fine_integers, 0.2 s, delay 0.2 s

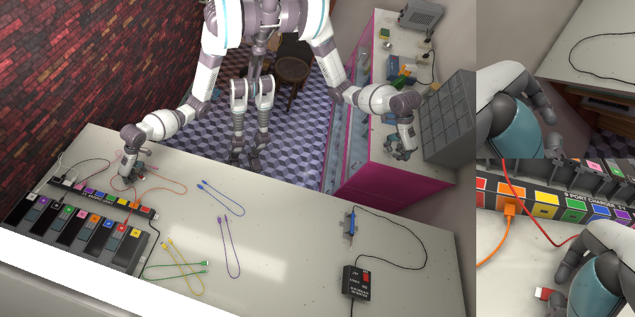R 409 -709 5, 0 16 -99, 52 -84 -14, 4, tips 24 41 133, 27 75 135, 9 55 92. L 621 482 202, 0 1 -100, -94 -34 -1, 2, tips 24 -42 133, 27 -75 135, 9 -54 93. Base. Camera 1010 -382 1102, -48 15 -86, 22 97 5
40874,-70909,523,-28701,-8095,-711,352,2405,4090,13328,2687,7515,13518,901,5450,9248,62105,48207,20233,-25671,17916,88,238,2389,-4167,13291,2691,-7491,13546,897,-5400,9280,0,0,0

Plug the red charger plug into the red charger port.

40431,-70439,-14,-28706,-9667,-962,466,2406,3922,13443,2712,7539,13553,902,5452,9261,62119,48186,20209,-25670,17915,94,255,2381,-4153,13294,2615,-7490,13485,896,-5399,9337,-2,-10,2
